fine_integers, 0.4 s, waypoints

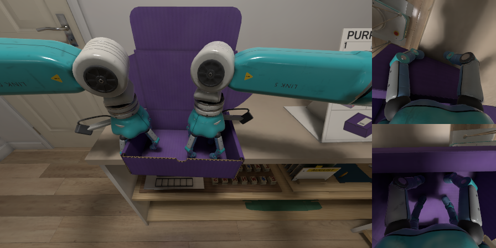R 394 -46 15, 0 0 -100, -67 75 1, 52, tips 0 -33 123, 33 0 123, 0 33 123, -33 0 123. L 403 125 23, 15 0 -99, 33 94 5, 53, tips 0 33 123, 34 0 123, 0 -33 123, -34 0 124. Base. Head 0 41. Camera 159 0 305, 75 0 -66, 0 -100 0
39438,-4571,1543,11206,-29346,-86,5203,0,-3254,12263,3329,0,12331,0,3289,12290,-3288,0,12334,40329,12464,2300,4999,29553,358,5305,0,3313,12308,3410,0,12317,0,-3332,12318,-3437,0,12369,0,0,0,4,7193

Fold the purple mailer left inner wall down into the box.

39379,-4702,609,11074,-29381,-108,5262,0,-3278,12268,3405,0,12464,0,3324,12298,-3800,0,12425,40288,12459,2283,2989,29396,441,5295,0,3225,12272,3147,0,12314,0,-3354,12316,-2917,0,12266,-9,0,0,12,7189
